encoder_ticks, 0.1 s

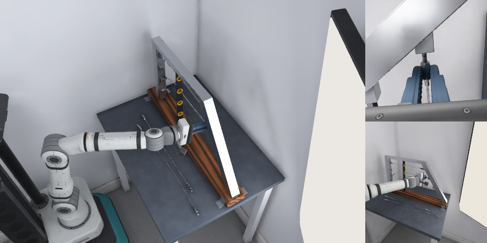R joints 24 5 88 73 21 14, 682 -196 253, 99 -7 -14, -14 0 -99, 11. Torso joints 56. Base. Camera 194 -910 1322, 30 56 -77, 88 -48 -1
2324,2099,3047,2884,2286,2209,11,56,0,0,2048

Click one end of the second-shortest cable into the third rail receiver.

2330,2103,3044,2887,2293,2206,0,56,0,0,2048
